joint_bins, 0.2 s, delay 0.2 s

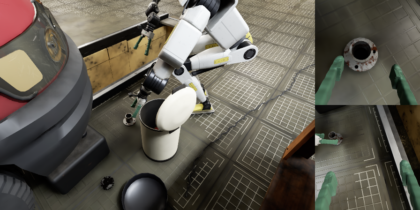R joints 92 64 -92 139 -20 -51 -103, 481 -198 402, 44 37 -82, 64 -76 0, 124. L joints 84 23 -108 79 -4 -56 -65, 550 170 99, 47 5 -88, 11 -99 1, 92. Torso joints 20. Camera 414 1101 1083, -4 -71 -71, -100 5 0

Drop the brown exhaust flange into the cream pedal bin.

128 128 128 128 128 128 128 255 126 119 130 106 128 139 129 190 128
